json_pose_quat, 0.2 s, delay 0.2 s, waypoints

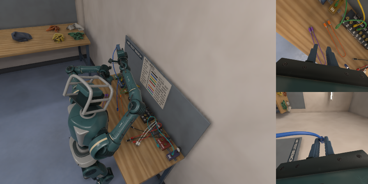R 377 315 688, 21 96 17, -24 -12 96, 16. L 333 382 284, 25 14 -96, 46 -89 0, 27. Base. Camera -125 -667 1344, 43 56 -70, 86 -50 13
{"right": {"position": [0.377, 0.315, 0.688], "rotation": [0.159, 0.003, 0.643, 0.749], "gripper": 0.016}, "left": {"position": [0.333, 0.382, 0.284], "rotation": [0.037, -0.961, -0.237, -0.138], "gripper": 0.027}, "base": [0.000, 0.000, 0.000]}

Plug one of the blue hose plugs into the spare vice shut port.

{"right": {"position": [0.377, 0.315, 0.687], "rotation": [0.162, 0.000, 0.645, 0.746], "gripper": 0.000}, "left": {"position": [0.333, 0.383, 0.284]}}
